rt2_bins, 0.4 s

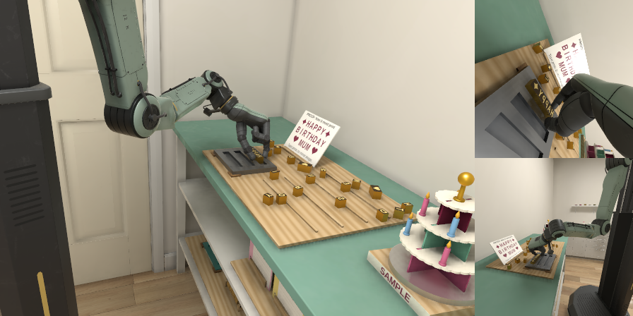R 560 -10 47, -16 -51 -85, 92 -38 6, 11, tips 20 36 148, 21 78 150, 9 54 75, -13 51 67. Base. Camera -246 -674 452, 68 63 -38, 70 -71 6

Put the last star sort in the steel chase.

0 129 128 139 128 128 130 232 128 128 128 128 128 128 128 128 128 128 128 128 128 128 128
